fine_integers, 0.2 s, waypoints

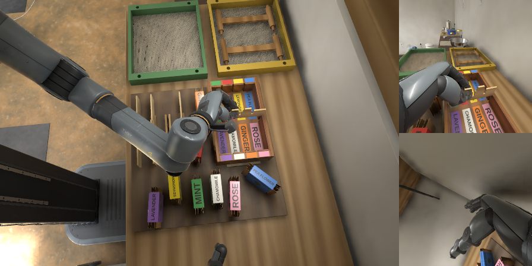R 530 -241 336, 75 66 1, 64 -72 -26, 96, tips 17 -13 122, 29 106 124, 6 107 125, -18 107 121. L 591 121 108, 65 4 -76, 5 -100 -2, 0, tips 17 -38 123, 24 -53 125, 6 -55 124, -14 -43 56. Camera 471 -152 722, 3 34 -94, 99 -10 0
53032,-24121,33555,-17912,-4221,-16302,9600,1682,-1268,12194,2905,10594,12350,560,10698,12462,-1797,10677,12109,59101,12149,10764,-29177,-571,-10751,0,1681,-3770,12297,2404,-5329,12468,560,-5482,12399,-1358,-4298,5619

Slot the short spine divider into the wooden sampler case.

53024,-24127,33566,-17912,-4223,-16305,9600,1682,-1267,12195,2905,10594,12350,560,10697,12462,-1797,10676,12109,59106,12134,9699,-29238,-598,-10718,2,1789,-4708,12041,2305,-4654,12200,560,-5240,12286,-1347,-4302,5610
